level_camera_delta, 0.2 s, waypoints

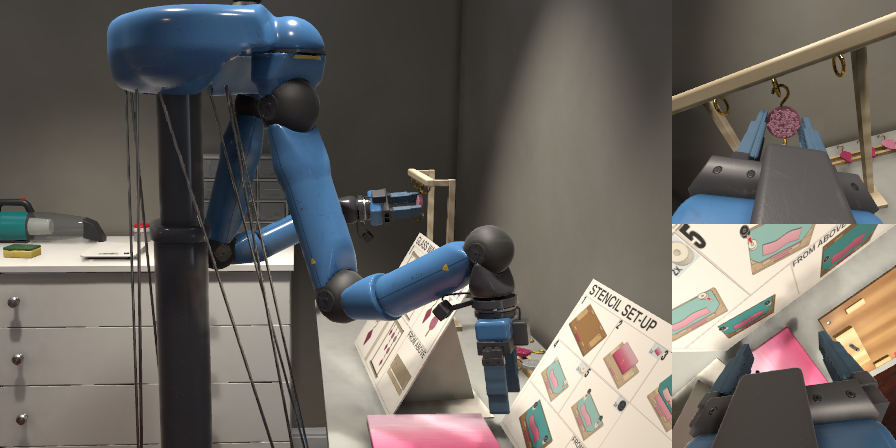R 261 435 1032, 13 98 -12, -38 -6 -92, 94. L 211 254 1856, 100 -9 1, 6 49 -87, 47. Base. Camera 554, 0 16 99, 100 -1 0

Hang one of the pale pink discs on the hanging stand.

R500500500 L500502498492500500494 B500500500
